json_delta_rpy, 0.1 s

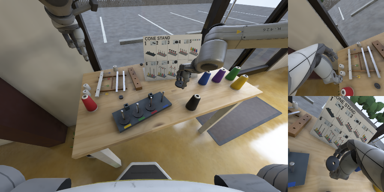R 555 -219 119, 2 -1 -100, 100 -2 2, 52, tips 13 15 134, 26 84 135, 7 83 135, -11 45 64. L 558 253 285, 0 0 -100, -81 -58 0, 60, tips 12 -13 134, 26 -89 136, 7 -89 135, -11 -43 71. Base. Camera 134 -1 476, 67 -1 -74, -2 -100 0

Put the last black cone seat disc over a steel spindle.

{"right": {"position": {"x": -10.3, "y": 18.9, "z": 8.8}, "rotation": {"roll": 0.0, "pitch": 0.1, "yaw": -0.9}, "grip": 0.36, "ring": {"ring_x": 0.0, "ring_y": 0.9, "ring_z": -1.0}}}
